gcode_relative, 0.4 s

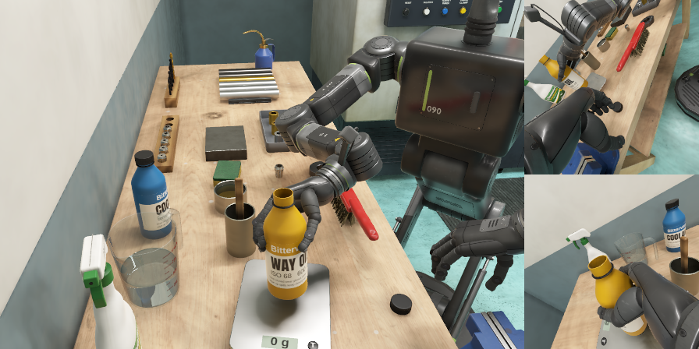R 699 -51 162, 80 40 -45, 43 -90 -3, 52, tips 20 16 124, 18 83 125, 4 83 126, -13 87 122, -28 88 110. L 527 200 116, 0 0 -100, -11 99 0, 56, tips 15 -11 124, 21 -82 126, 3 -82 125, -12 -82 121, -28 -85 109. Camera 1147 271 642, -65 -54 -53, -63 77 -1

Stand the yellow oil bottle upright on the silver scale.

T1 G91 G1 X1.7 Y2.4 Z-13.3 A-2.5 B0.7 C1.5 S37.5
T2 G91 G1 X0.0 Y0.0 Z0.0 A0.0 B0.0 C0.0 S56.3
